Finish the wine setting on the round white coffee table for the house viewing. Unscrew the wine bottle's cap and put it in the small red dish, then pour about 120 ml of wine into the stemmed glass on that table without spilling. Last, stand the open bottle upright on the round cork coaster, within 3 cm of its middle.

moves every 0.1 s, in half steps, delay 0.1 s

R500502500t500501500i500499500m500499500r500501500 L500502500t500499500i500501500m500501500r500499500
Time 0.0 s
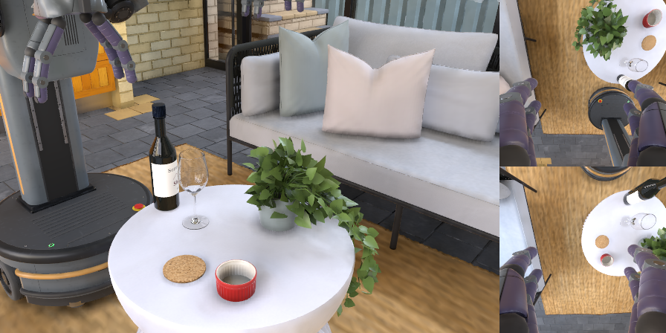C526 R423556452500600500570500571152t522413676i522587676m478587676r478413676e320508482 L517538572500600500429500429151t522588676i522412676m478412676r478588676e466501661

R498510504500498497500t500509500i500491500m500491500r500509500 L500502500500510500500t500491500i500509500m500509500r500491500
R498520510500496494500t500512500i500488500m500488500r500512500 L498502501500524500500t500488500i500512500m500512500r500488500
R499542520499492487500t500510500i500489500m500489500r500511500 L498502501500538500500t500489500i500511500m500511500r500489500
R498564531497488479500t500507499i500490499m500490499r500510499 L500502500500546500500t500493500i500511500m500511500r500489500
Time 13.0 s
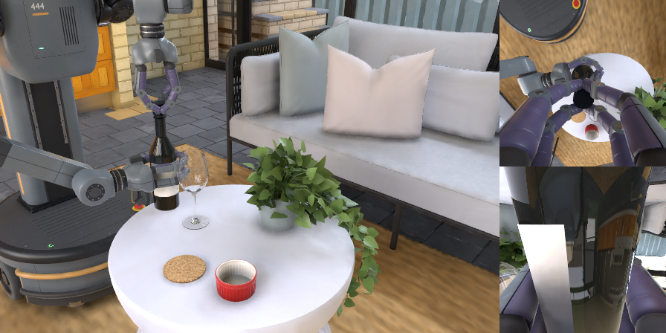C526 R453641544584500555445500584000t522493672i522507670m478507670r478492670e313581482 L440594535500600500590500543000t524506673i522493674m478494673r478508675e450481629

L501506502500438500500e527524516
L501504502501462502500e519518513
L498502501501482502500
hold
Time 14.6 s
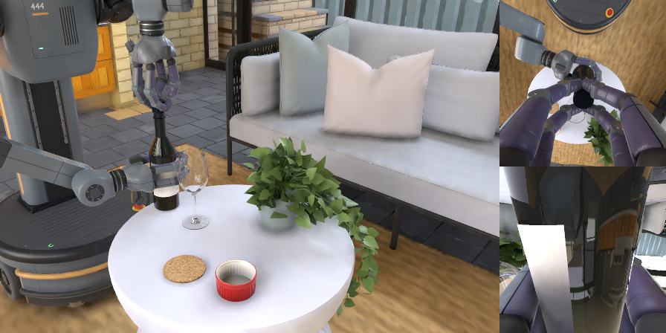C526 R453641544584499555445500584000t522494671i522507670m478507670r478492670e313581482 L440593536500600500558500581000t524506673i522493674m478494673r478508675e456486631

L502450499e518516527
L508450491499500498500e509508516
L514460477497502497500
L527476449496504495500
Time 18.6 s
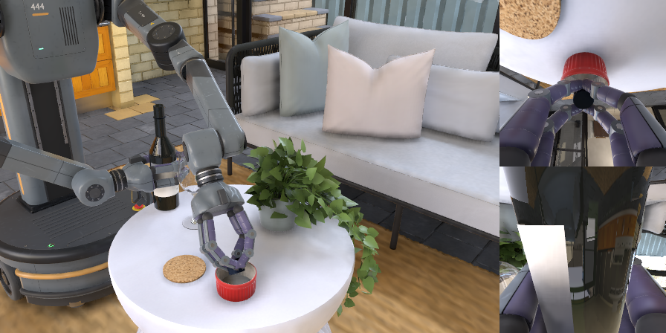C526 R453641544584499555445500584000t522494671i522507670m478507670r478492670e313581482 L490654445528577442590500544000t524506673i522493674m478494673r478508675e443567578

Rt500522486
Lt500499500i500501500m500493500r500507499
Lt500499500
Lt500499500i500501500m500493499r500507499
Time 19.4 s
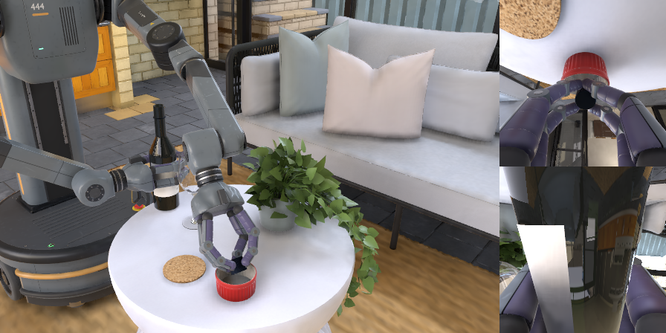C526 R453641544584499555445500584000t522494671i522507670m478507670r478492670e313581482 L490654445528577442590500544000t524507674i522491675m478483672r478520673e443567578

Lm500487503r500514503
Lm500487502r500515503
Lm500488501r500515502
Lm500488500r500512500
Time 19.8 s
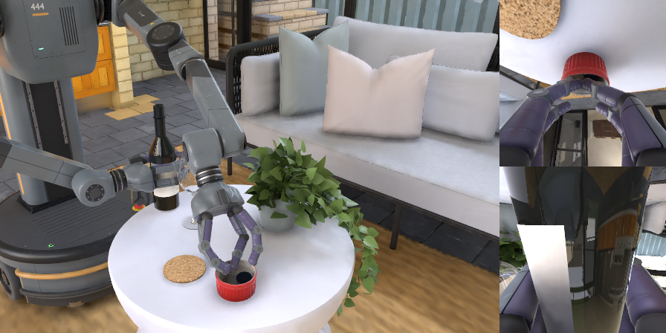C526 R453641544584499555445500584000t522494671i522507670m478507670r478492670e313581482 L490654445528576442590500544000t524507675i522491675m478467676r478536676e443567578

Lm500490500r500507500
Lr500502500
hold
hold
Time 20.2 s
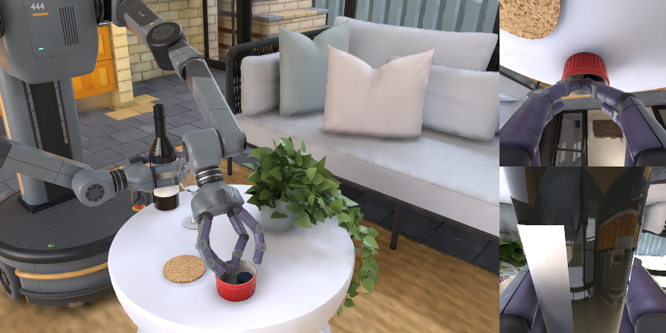C526 R453641544584499555445500584000t522494671i522507670m478507670r478492670e313581482 L490654445528577442590500544000t524507675i522491675m478456676r478545676e443567578

L502500499
L502496499
L500488497
L500478497
L502466499
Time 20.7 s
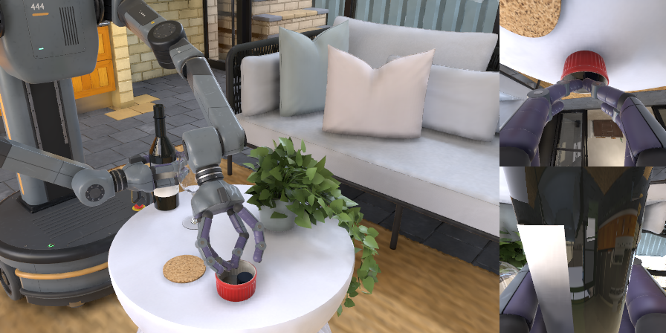C526 R453641544584499555445500584000t522494671i522507670m478507670r478492670e313581482 L490652445528576442590500544000t524507675i522491675m478456676r478544676e444566578

L502460499
L500464500
L499472498
L502482499
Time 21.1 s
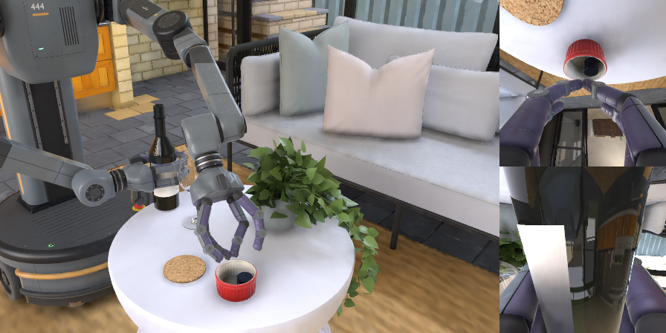C526 R453641544584499555445500584000t522494671i522507670m478507670r478492670e313581482 L490644445529576442590500544000t524507675i522491675m478456676r478544676e448559580

hold
hold
hold
Re490496498
Re478510506
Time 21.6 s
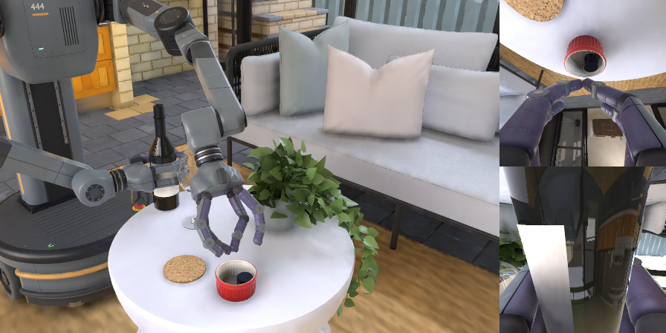C526 R453641544584499555445500584000t522494671i522507670m478507670r478492670e313581482 L490641445528576442590500544000t524507675i522491675m478456676r478544676e449557580

Re470522511
Re469526514
Re469526514
Re472524514
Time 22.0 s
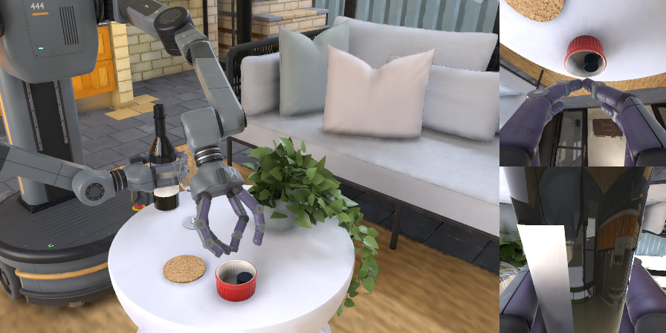C526 R453641544584500555445500584000t522494671i522507670m478507670r478492670e309587485 L490641445528577442590500544000t524507675i522491675m478456676r478544676e449557580

Re475522514
Re476522516
Re478522517
Re479522516
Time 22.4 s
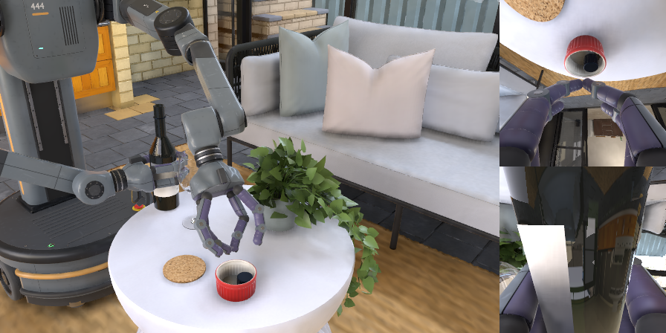C526 R453641544584500555445500584000t522494671i522507670m478507670r478492670e304593489 L490641445528576442590500544000t524507675i522491675m478456676r478544676e449557580

Re480520517
Re480520517
Re483520517
Re483520517 L500502500
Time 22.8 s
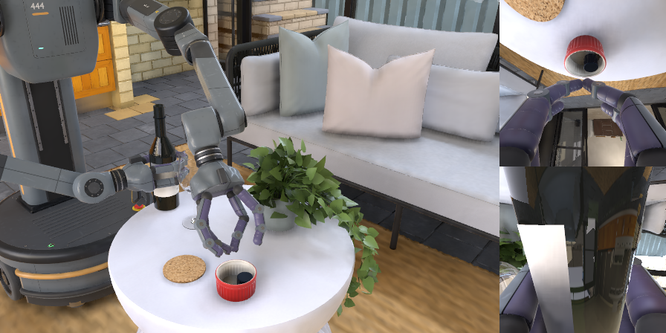C526 R453641544584499555445500584000t522494671i522507670m478507670r478492670e300599494 L490641445528576442590500544000t524507675i522491675m478456676r478544676e449557580

Re485518519
Re487518519
Re487518519
Rt500523485i500480491m500482493e487518519
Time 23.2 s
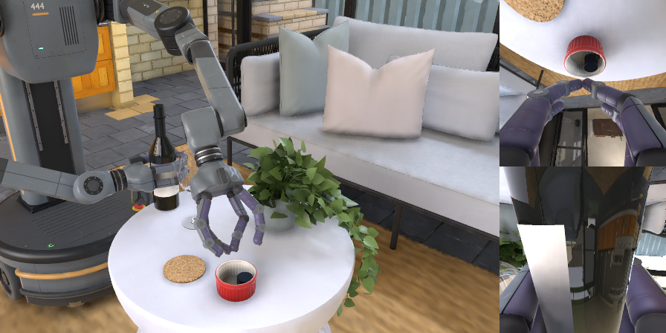C526 R453641544584499555445500584000t522494671i522507670m478507670r478492670e298605499 L490641445528576442590500544000t524507675i522491675m478456676r478544676e449557580

Re489516521
Re490516522
R502500499e490512516 L498498501t498519501i500481501m500516500r500484500
R502494493498502501500e490504506 L495490510t498523501i500472501m500507500r500492500
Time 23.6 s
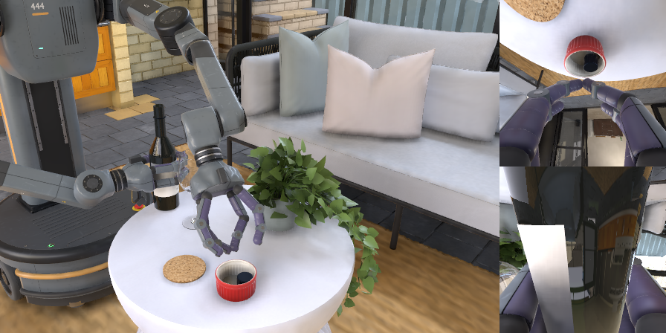C526 R453641544584499555445500584000t522494671i522508670m478507671r478493670e296610505 L490641445528576442590500544000t524507675i522491675m478456676r478544676e449557580

R500482484494504500500e483494496 L492472521t499529501i500467500m500495500r500504499
R492462475489508499500 L485450540502504499500t500531500i500470500m500481500r500518500
R476452476487510501500 L478436560503508500500t500531500i500472500m500476500r500525500
R443458486487510501500 L477430574504512502500t500528500i500474500m500475500r500526500
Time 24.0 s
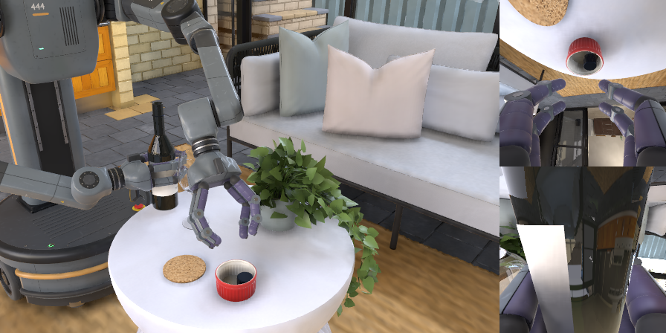C526 R452638541586501551449503586000t522494671i522508670m478507671r478493670e292611507 L488635450528576442590500543066t522541676i522457676m478455676r478544676e456547585

R421474489484512500500 L478434581506518500500e553418587
R419492475482516500500 L482440588508526501500e549434598
R438500454479520497500 L486448593510532502500e549462607
R470504433476524497500 L491456590511534501500e544486610
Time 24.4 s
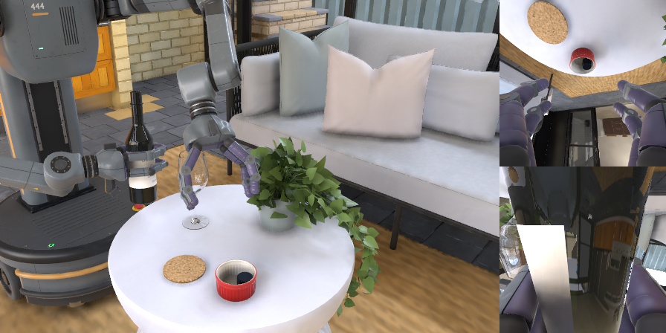C526 R438632536590505542457513589000t522494671i522508670m478507671r478493670e274605509 L483621467521578441595498531118t522569676i522432676m478431676r478569676e467530603

R498504419473524497500 L493460589511536501500e536498604
R516504412472526498500 L494462588511538501500e528500601
R524504409472526498500 L496462589510538502500
R533502410473526500500 L496462589510538502500
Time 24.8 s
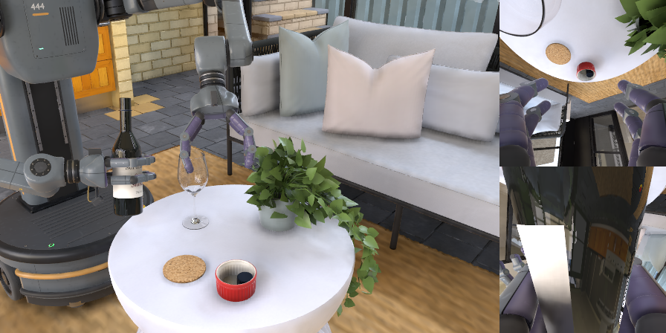C526 R435633518597508524475531591000t522494671i522508670m478507671r478493670e268607516 L481612487507582444600495506119t522569676i522431676m478431676r478570676e475529626

R540502409473528500500 L496464589511538501500
R545500409473528500500 L494464588511538501500
R550500411473528500500 L493464586511538501500
R554498413473526500500 L494462588510538502500
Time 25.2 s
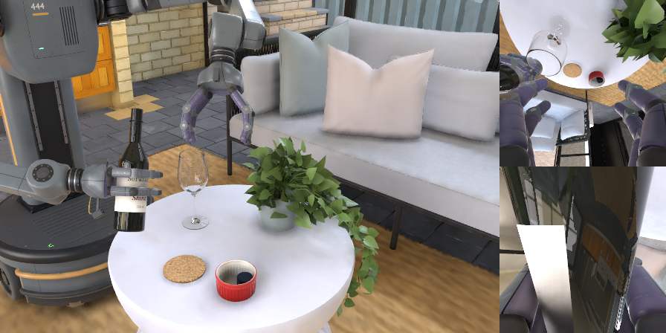C526 R443634498600508503493549587000t522494671i522508670m478507671r478493670e275616523 L480603506492586450597496478119t522569676i522431676m478431676r478570676e478530644

R555500414473526500500 L496464586510538502500
R555500414473526500500 L495466582511536501500
R555500420472526501500 L494470569510530499500
R550494427469524501500 L497478548506520500500e494486524
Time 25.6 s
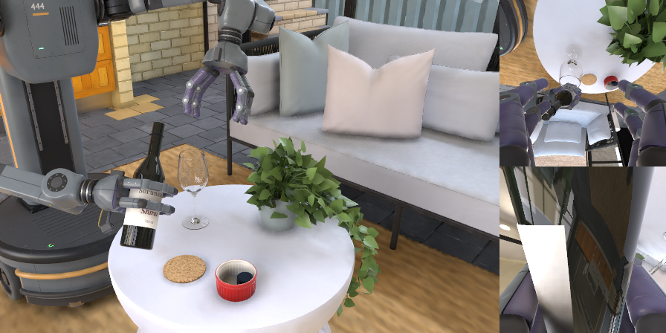C526 R455635478599504484510565575000t522494671i522508670m478507671r478493670e292625532 L478595525480589460588498452119t522569676i522431676m478431676r478570676e477531657

R542492445467518505500 L498488528504512502500
R528488468467512511500i500479491m500481491r500519492
R514482485468506512500 L498502504
R505476496470502511500
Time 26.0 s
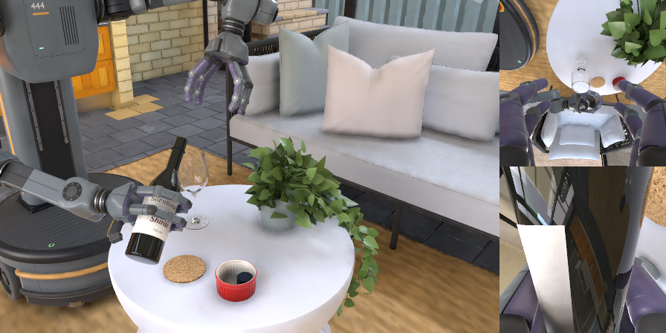C526 R463634465596499471518581556000t522494671i522508670m478507670r478493670e310629541 L478592532476591465582499443119t522569676i522431676m478431676r478570676e476530661

R502474496472502511500
R500474494477502513500
R499472493479500513500
R498472494482498510500
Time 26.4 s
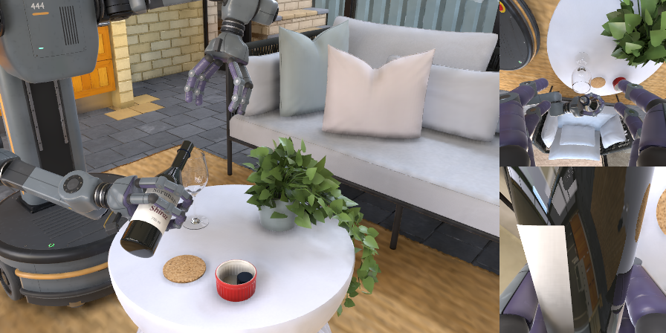C526 R463629463595499469513592537000t522494671i522508670m478507670r478492670e310629540 L478592532476591465582500443119t522569676i522431676m478431676r478570676e476530661

R498478494484498509500
R500482497488500508500
R500486497491500505500
R500490497494500505500
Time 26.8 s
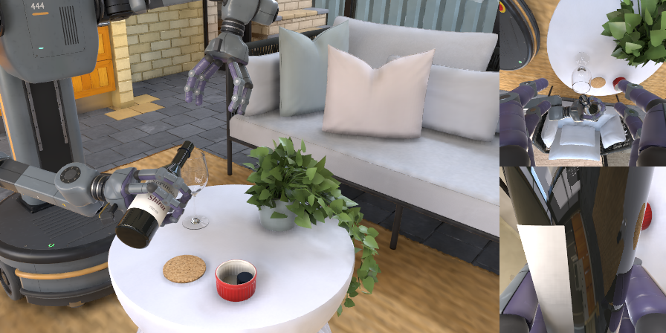C526 R463624462595500469508596526000t522494671i522508670m478507670r478492670e307627535 L478592532476591465582500443119t522569676i522431676m478431676r478570676e476530661

R499496498497500505500
R500498500
hold
hold
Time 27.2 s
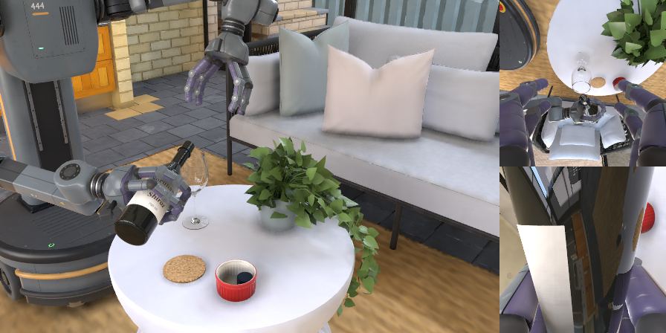C526 R462623462595500469507597524000t522494671i522508670m478507670r478492670e307627534 L478592532476591465582500443119t522569676i522431676m478431676r478570676e476530661

hold
hold
hold
L498500504
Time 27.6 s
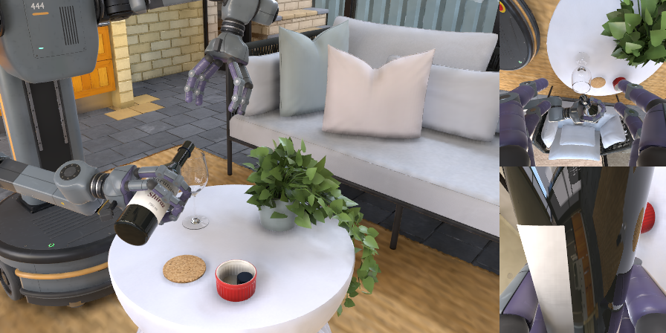C526 R463623461595500469507597524000t522494671i522508670m478507670r478492670e307627534 L478592532476591465582500443119t522569676i522431676m478431676r478570676e476530661

hold
hold
hold
R500498500498500504500
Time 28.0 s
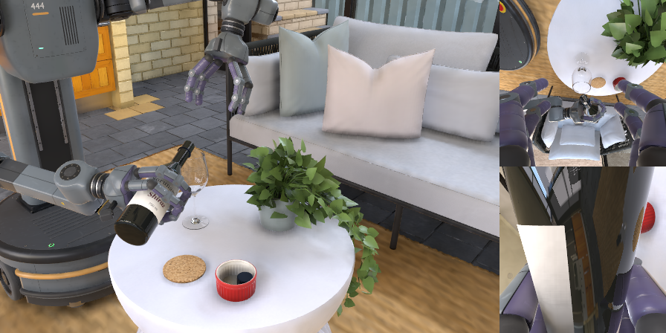C526 R463623462595500469507597524000t522494671i522508670m478507670r478492670e307627534 L478592533476591465582500443119t522569676i522431676m478431676r478570676e476530661

R500496500 L498500501
R498494501498500504500
R498494501497500505500
R498494501495500504500
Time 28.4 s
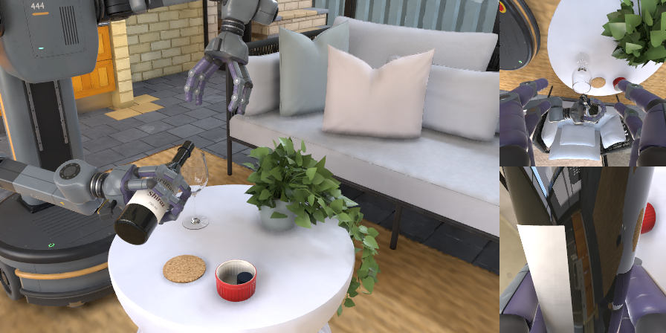C526 R462623461595500469507597523000t522494671i522508670m478507670r478492670e306627534 L478592533476591465582500443119t522569676i522431676m478431676r478570676e476530661

R500492500495500504500
R498492501494498505500
R497490500494500505500
R500492500494500505500
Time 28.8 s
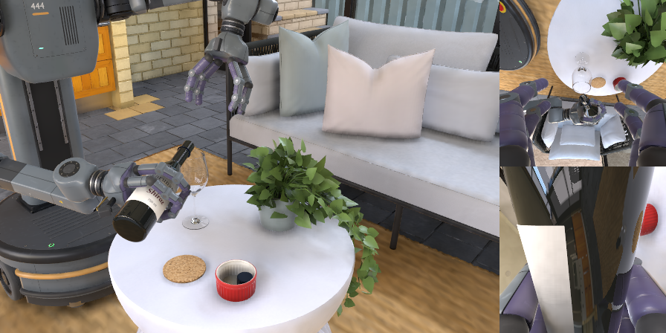C526 R462621462595500470506598520000t522494671i522508670m478507670r478492670e306627533 L478592533476591465582500443119t522569676i522431676m478431676r478570676e476530661

R500492500494500505500
R500492500494500505500
R500492500t500517492i500475487m500476487r500525487
R500494500497498505500
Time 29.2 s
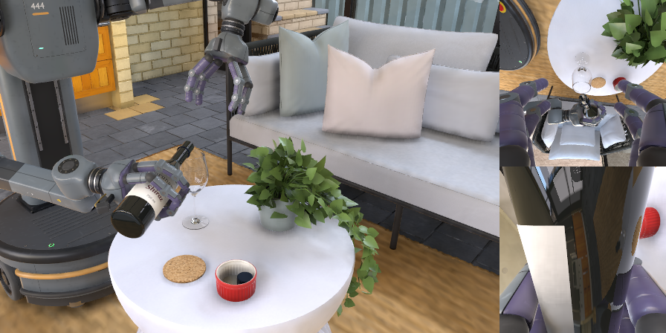C526 R462620461595500469505599515000t522494671i522508670m478507670r478492670e305626532 L478592533476591465582500443119t522569676i522431676m478431676r478570676e476530661

R500494500
R500496500497500503500
R501496502
R501498502498500504500
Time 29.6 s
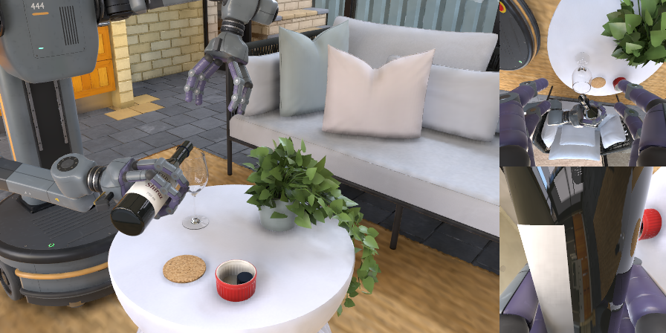C526 R462619461595500470504599514000t522493672i522507670m478507670r478493670e304626530 L477592533476591465582500443119t522569676i522431676m478431676r478570676e476530661

hold
hold
hold
hold
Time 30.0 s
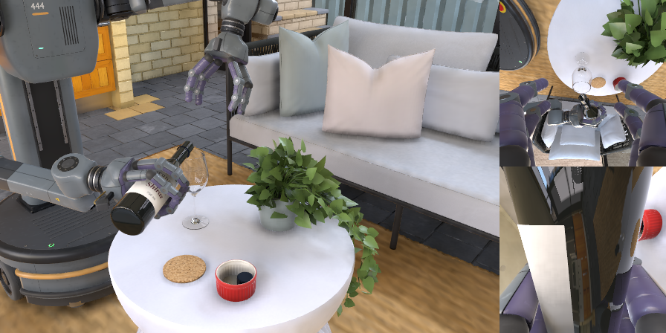C526 R462619461595500469504599513000t522493672i522507670m478507670r478493670e304626530 L477592533476591465582500443119t522569676i522431676m478431676r478570676e476530661

hold
hold
hold
R500496500498500504500
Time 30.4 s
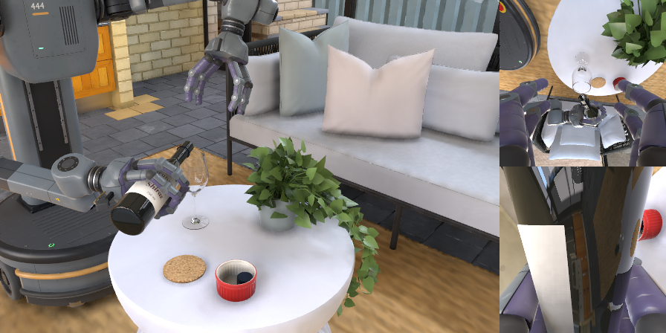C526 R462619461595500469504599513000t522493672i522507670m478507670r478493670e304626530 L477592533476591465582500443119t522569676i522431676m478431676r478570676e476530661

R500494500497500505500
R500492500495500504500
R500492500495500504500
R501492502495500504500
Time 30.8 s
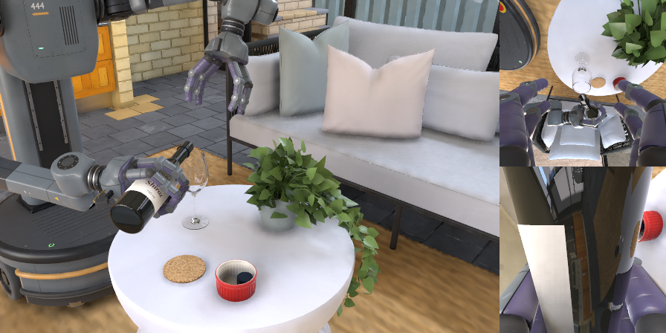C526 R462618461595500469503599511000t522493672i522507670m478507670r478493670e304625530 L477592533476591465582500443119t522569676i522431676m478431676r478570676e476530661

R501492502495500504500
R501496502
hold
R500498500
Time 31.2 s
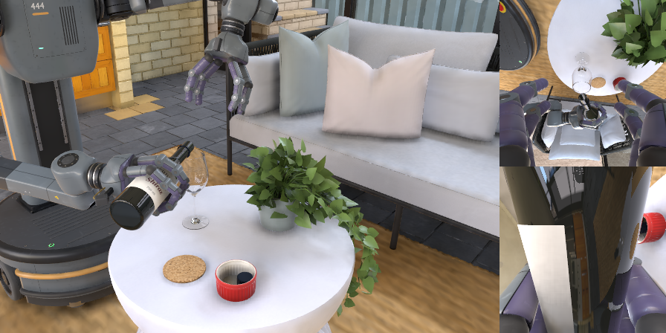C526 R462617461595500469503600508000t522493672i522507670m478507670r478493670e304625529 L477592533476591465582500443119t522569676i522431676m478431676r478570676e476530661

hold
hold
hold
hold
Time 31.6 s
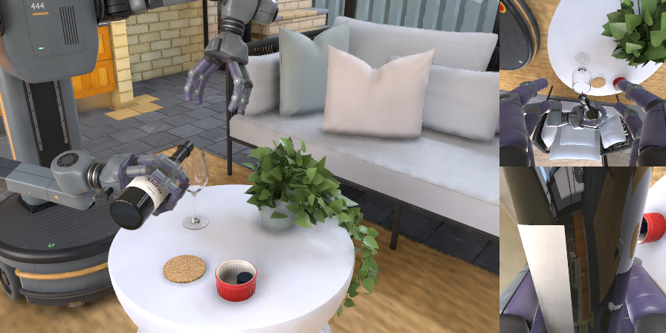C526 R462617461595500469503600508000t522493672i522507670m478507670r478493670e304625529 L477592533476591465582500443119t522569676i522431676m478431676r478570676e476530661

hold
R500498500498500504500
hold
R501494502497500505500
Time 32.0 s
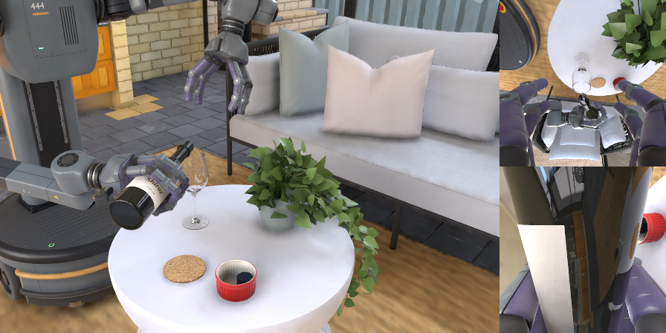C526 R462617461595500469502600508000t522493672i522507670m478507670r478493670e304625529 L477592533476591465582500443119t522569676i522431676m478431676r478570676e476530661

R501492502
R500492500495498504500
R500496503494498505500
R501494502
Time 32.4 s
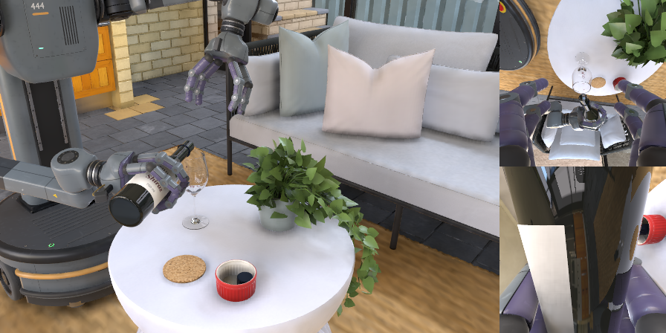C526 R462615461595500469501600505000t522493672i522507670m478507670r478493670e303624527 L477592533476591465582500443119t522569676i522431676m478431676r478570676e476530661

R501496502498500504500
hold
R500498500
hold
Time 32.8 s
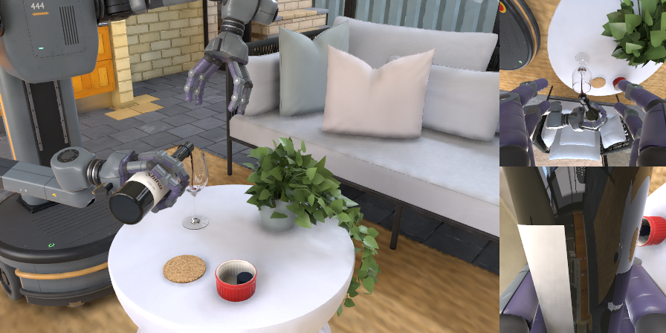C526 R462615461595501469500600503000t522493672i522507670m478507670r478493670e303624526 L477592533476591465582500443119t522569676i522431676m478431676r478570676e476530661

hold
hold
hold
hold
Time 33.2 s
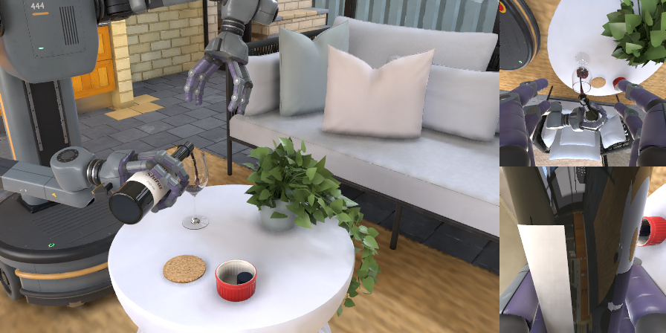C526 R462615461595501469500600503000t522493672i522507670m478507670r478493670e302624526 L477592533476591465582500443119t522569676i522431676m478431676r478570676e476530661

hold
R501498502
hold
hold
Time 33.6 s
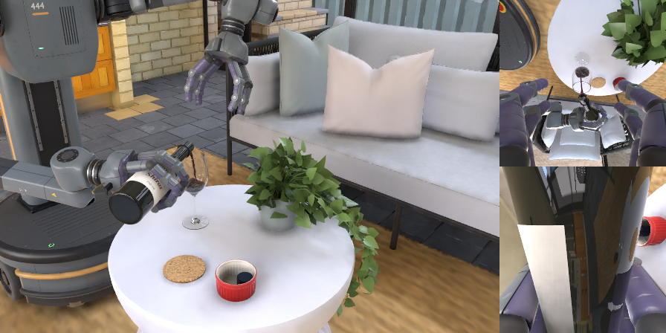C526 R462615461595501469500600503000t522493672i522507670m478507670r478493670e302624526 L477592533476591465582500443119t522569676i522431676m478431676r478570676e476530661

hold
hold
R498498501498500504500
hold
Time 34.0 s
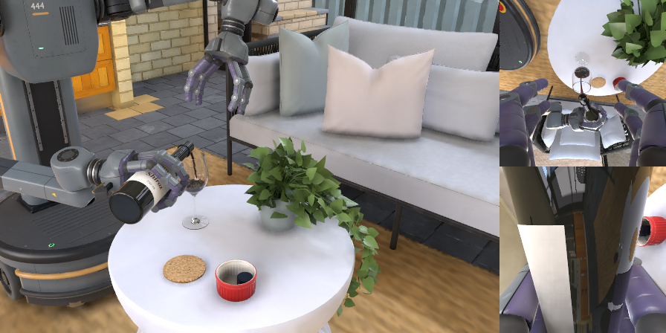C526 R462614461595501469500600503000t522493672i522507670m478507670r478493670e302624526 L477592533476591465582500443119t522569676i522431676m478431676r478570676e476530661

R500498500
hold
hold
hold
